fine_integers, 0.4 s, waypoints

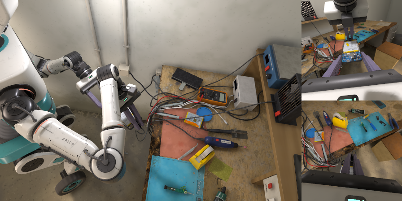R 369 -396 892, 15 -51 -85, -98 -20 -5, 10. L 337 -249 877, 19 -89 -41, -98 -21 1, 76. Camera 154 -689 1677, 35 39 -85, 80 -60 6
36904,-39619,89222,21246,-17517,6563,1043,33727,-24903,87673,17029,-13710,10889,7633

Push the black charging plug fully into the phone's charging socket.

36899,-39650,89234,21619,-17616,6206,0,33779,-25800,87726,16960,-13622,10943,6632
